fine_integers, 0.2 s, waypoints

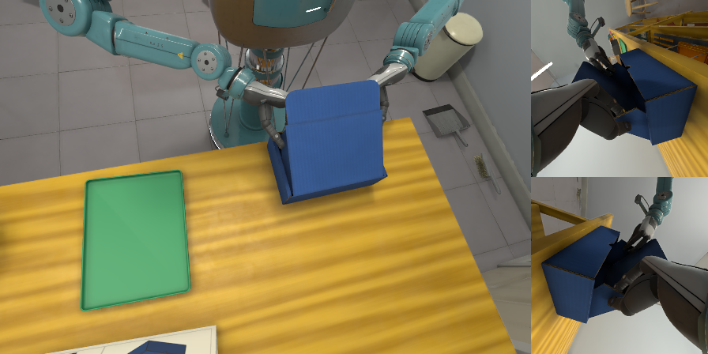R 452 -95 937, 91 12 -40, -6 98 16, 0, tips 16 33 124, 21 45 124, 5 47 123. L 453 113 938, 91 -13 -40, 7 98 -16, 2, tips 15 -31 124, 21 -45 124, 4 -50 123. Base. Camera 676 -268 1449, -28 19 -94, 25 96 12
45182,-9511,93691,432,19877,2015,0,1596,3273,12370,2131,4501,12360,460,4702,12333,45312,11329,93781,-360,19918,-2060,188,1451,-3064,12389,2097,-4518,12383,424,-4987,12347,0,0,0

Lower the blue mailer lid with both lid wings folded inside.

45239,-9433,93618,428,19891,2019,27,1829,5085,11719,1931,3486,11843,409,4463,12242,45381,11379,93739,-358,19918,-2065,538,1551,-2864,12290,2097,-5017,12483,424,-5387,12347,2,-3,2
